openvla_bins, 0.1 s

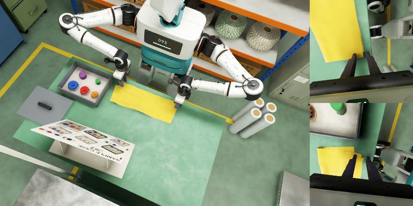R -198 -130 1317, -8 42 90, 38 -82 42, 34. L 140 5 1285, -8 42 91, 39 -82 41, 34. Base. Camera 1171, 8 -41 -91

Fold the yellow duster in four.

128 128 128 128 128 128 68 128 128 128 128 128 128 68 128 128 128
